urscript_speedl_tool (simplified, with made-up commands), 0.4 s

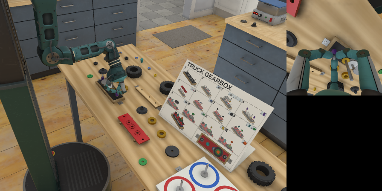R -93 791 999, 0 100 0, -65 0 76, 10, tips 0 -14 136, 12 7 136, -11 6 136. Base. Camera 836, 3 63 78, 100 -5 0

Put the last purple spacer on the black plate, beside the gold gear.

speedl(in_tool([0.000, -0.001, 0.015, 0.00, 0.00, 0.00]), a=5)
rq_move(255)
set_thumb([0.000, 0.002, -0.003])
set_index([-0.002, -0.002, -0.005])
set_middle([0.003, -0.003, -0.005])
set_base([0.000, 0.000, 0.000])
